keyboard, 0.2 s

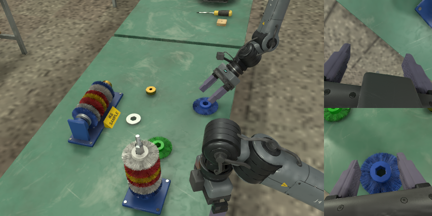R 126 784 929, -74 60 -28, -35 0 94, 64. L 61 661 391, -12 99 -3, -23 0 97, 94. Base. Camera 850, -4 67 74, 100 6 0

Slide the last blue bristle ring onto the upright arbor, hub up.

R> a4 f17 s1 q1
